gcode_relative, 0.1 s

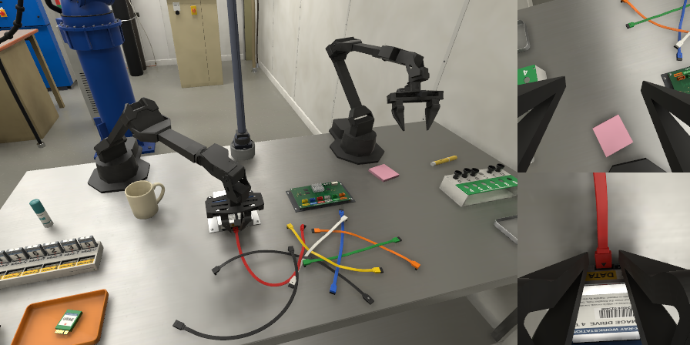R 433 -76 38, -11 -2 -99, 6 -100 2, 26. L 309 494 234, 60 -10 -79, -26 -96 -7, 66. Camera 998 -104 646, -79 13 -60, 17 99 -1

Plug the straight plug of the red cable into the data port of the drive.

T1 G91 G1 X-0.2 Y0.0 Z0.5 A-0.1 B0.1 C-0.3 S35.4
